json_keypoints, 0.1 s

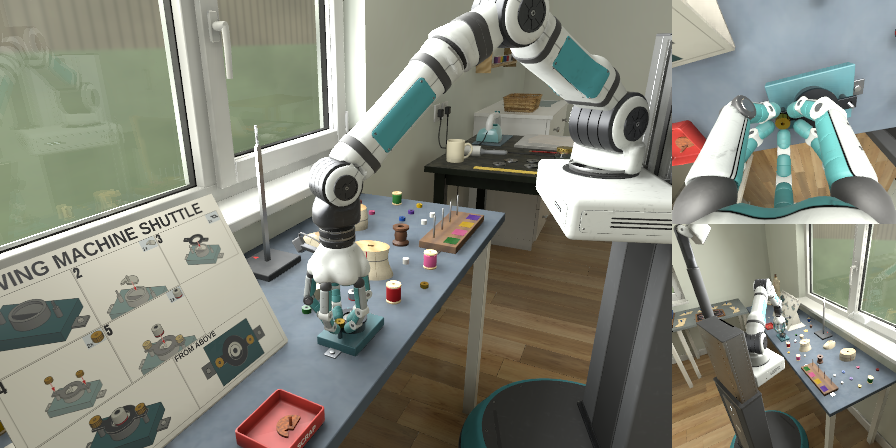R 557 377 54, 0 0 -100, -100 -5 0, 26, tips 0 -21 146, 19 -7 146, 12 17 147, -12 17 147, -19 -6 146. Base. Camera 403 1086 506, 20 -91 -35, -98 -20 -3
{"arm": {"points": [557.3, 377.4, 173.8, 579.8, 378.2, 53.8, 534.3, 376.0, 53.9], "thumb": [0.0, -20.9, 146.2], "index": [19.3, -6.6, 146.0], "middle": [12.5, 16.7, 146.7], "ring": [-12.3, 16.6, 146.6], "little": [-19.5, -6.2, 146.3]}, "base": [0.0, 0.0, 0.000]}

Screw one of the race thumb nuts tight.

{"arm": {"points": [557.3, 377.3, 174.2, 579.8, 378.1, 54.2, 534.4, 376.0, 54.3], "thumb": [0.0, -21.0, 145.8], "index": [20.3, -6.6, 146.0], "middle": [12.2, 16.3, 146.0], "ring": [-11.9, 16.8, 147.3], "little": [-19.4, -6.0, 146.4]}, "base": [-0.1, -0.1, 0.000]}
